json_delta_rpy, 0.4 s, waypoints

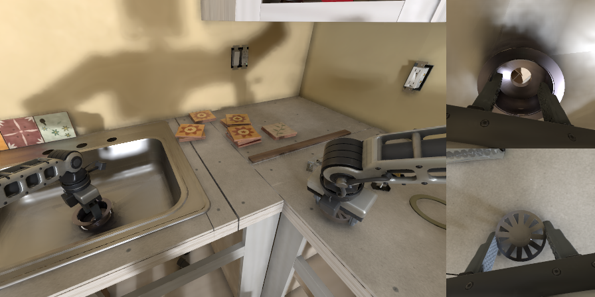R 508 -113 941, 39 -23 -89, -50 -86 0, 68. L 381 569 790, -1 0 -100, -21 -98 0, 55. Camera 124 30 1319, 79 28 -55, 34 -94 0

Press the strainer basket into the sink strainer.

{"right": {"position": {"x": -0.2, "y": -0.2, "z": 0.3}, "grip": 0.50}, "left": {"position": {"x": 0.0, "y": -0.2, "z": -10.7}, "grip": 0.62}}
